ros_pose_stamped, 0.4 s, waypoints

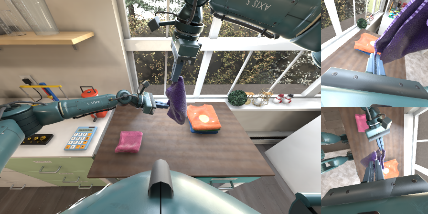R 450 -48 1204, 12 14 -98, 99 7 13, 6. L 517 -26 1007, 22 -89 -41, -97 -24 1, 3. Base. Head 0 43. Camera 112 0 1378, 73 0 -68, 0 -100 0
right_pose: {position: {x: 0.4505, y: -0.0481, z: 1.2038}, orientation: {x: -0.675, y: -0.733, z: -0.091, w: 0.002}}
right_gripper: {position: 0.0058}
left_pose: {position: {x: 0.5169, y: -0.0258, z: 1.0073}, orientation: {x: 0.661, y: -0.516, z: 0.427, w: 0.338}}
left_gripper: {position: 0.0029}
base: {forward: 0.0000, left: 0.0000, turn_left: 0.000}
head: {pan: 0.001, tilt: 0.753}

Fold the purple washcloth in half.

right_pose: {position: {x: 0.4505, y: -0.0613, z: 1.1925}, orientation: {x: -0.566, y: -0.819, z: -0.094, w: -0.001}}
right_gripper: {position: 0.0041}
left_pose: {position: {x: 0.5112, y: 0.0075, z: 1.0238}, orientation: {x: 0.676, y: -0.551, z: 0.382, w: 0.305}}
left_gripper: {position: 0.0007}
base: {forward: -0.0001, left: -0.0001, turn_left: 0.000}
